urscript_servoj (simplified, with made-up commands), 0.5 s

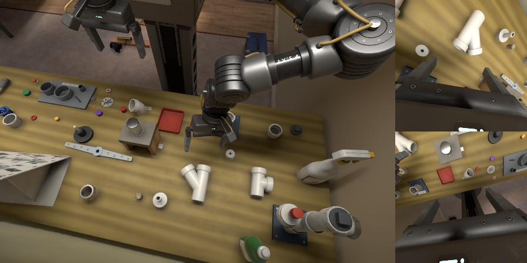R joints 122 -3 -89 123 -70 25 -139, 316 20 337, 0 0 -100, 0 -100 0, 110. L joints 90 51 -115 130 -58 -32 8, 444 282 111, 33 -10 -94, 39 -89 23, 110. Torso joints 749. Base. Camera 696 324 723, -44 -11 -89, -23 97 -1
right: servoj([2.1267, -0.0590, -1.5597, 2.1524, -1.2243, 0.4425, -2.4183])
right: rq_move(0)
left: servoj([1.5776, 0.8814, -2.0080, 2.2681, -1.0198, -0.5618, 0.1321])
left: rq_move(1)
set_torso([0.749])
set_base([0.000, 0.000, 0.0000])

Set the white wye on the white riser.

right: servoj([2.1176, -0.0622, -1.5668, 2.1561, -1.2222, 0.4296, -2.4153])
left: servoj([1.4834, 0.7266, -2.0488, 2.1145, -0.9587, -0.7914, -0.2131])
set_torso([0.754])
